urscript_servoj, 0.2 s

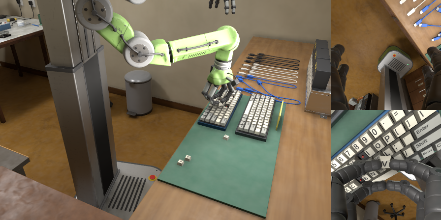R joints -26 -3 34 67 141 123 -58, 445 -1 856, -4 4 -100, -74 -67 0, 9, tips 18 -13 131, 18 13 131, -18 7 129, -18 -6 129. L joints 39 -5 93 30 106 163 -168, 424 476 1116, 0 0 -100, 56 -83 0, 126, tips 18 74 147, 18 -74 147, -18 -74 147, -18 74 147. Torso joints 807. Base. Camera 429 -938 1378, -17 84 -52, 98 20 0
servoj([-0.4615, -0.0517, 0.5899, 1.1769, 2.4525, 2.1456, -1.0071]) # right
rq_move(236) # right
set_thumb([0.018, -0.013, 0.131]) # right
set_index([0.018, 0.013, 0.131]) # right
set_middle([-0.018, 0.007, 0.129]) # right
set_ring([-0.018, -0.006, 0.129]) # right
servoj([0.6822, -0.0933, 1.6280, 0.5282, 1.8559, 2.8522, -2.9393]) # left
rq_move(0) # left
set_thumb([0.018, 0.074, 0.147]) # left
set_index([0.018, -0.074, 0.147]) # left
set_middle([-0.018, -0.074, 0.147]) # left
set_ring([-0.018, 0.074, 0.147]) # left
set_torso([0.807])
set_base([0.000, 0.000, 0.0000])

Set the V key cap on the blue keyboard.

servoj([-0.5132, 0.0053, 0.5770, 1.1142, 2.4599, 2.1283, -1.1120]) # right
rq_move(255) # right
set_thumb([0.018, -0.009, 0.129]) # right
set_index([0.018, 0.008, 0.128]) # right
set_middle([-0.018, 0.004, 0.128]) # right
set_ring([-0.018, -0.004, 0.128]) # right
